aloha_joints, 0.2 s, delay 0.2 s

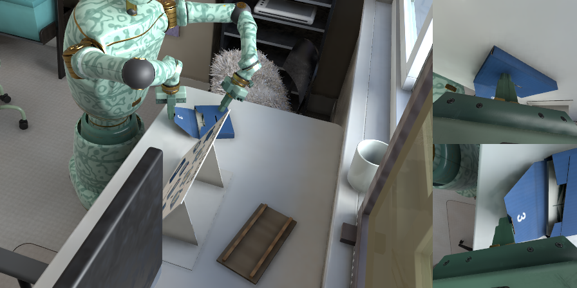R joints 129 17 -115 132 112 -74 3, 369 -50 46, 2 2 -100, 78 62 3, 0. L joints 114 42 -109 101 141 -72 126, 499 117 38, -25 -44 -86, 86 -51 1, 0. Torso joints 151. Base. Camera 1116 -1160 1065, -33 68 -65, 86 50 9
[1.983, 0.735, -1.910, 1.771, 2.465, -1.260, 2.199, 0.00, 2.249, 0.291, -2.002, 2.300, 1.954, -1.295, 0.052, 0.00, 0.151, 0.000, 0.000, 0.000]

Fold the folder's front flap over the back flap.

[1.977, 0.732, -1.912, 1.770, 2.462, -1.257, 2.198, 0.00, 2.311, 0.317, -1.923, 2.280, 1.904, -1.283, 0.055, 0.00, 0.150, 0.000, 0.000, 0.000]
